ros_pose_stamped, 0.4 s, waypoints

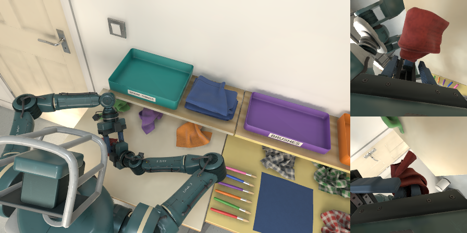R 366 98 187, 32 87 -37, -50 -18 -85, 11. L 357 50 224, -57 -35 -74, 80 -46 -39, 55. Base. Camera -83 -305 1167, 59 14 -80, 33 -94 7
right_pose: {position: {x: 0.3661, y: 0.0976, z: 0.1873}, orientation: {x: -0.767, y: 0.314, z: 0.018, w: 0.560}}
right_gripper: {position: 0.0115}
left_pose: {position: {x: 0.3569, y: 0.0496, z: 0.2235}, orientation: {x: -0.777, y: -0.518, z: 0.359, w: 0.012}}
left_gripper: {position: 0.0550}
base: {forward: 0.0000, left: 0.0000, turn_left: 0.000}

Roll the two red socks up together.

right_pose: {position: {x: 0.3616, y: 0.0971, z: 0.1767}, orientation: {x: -0.739, y: 0.301, z: 0.020, w: 0.602}}
right_gripper: {position: 0.0117}
left_pose: {position: {x: 0.3442, y: 0.0449, z: 0.1958}, orientation: {x: -0.782, y: -0.535, z: 0.316, w: 0.044}}
left_gripper: {position: 0.0520}
base: {forward: 0.0000, left: -0.0001, turn_left: 0.000}
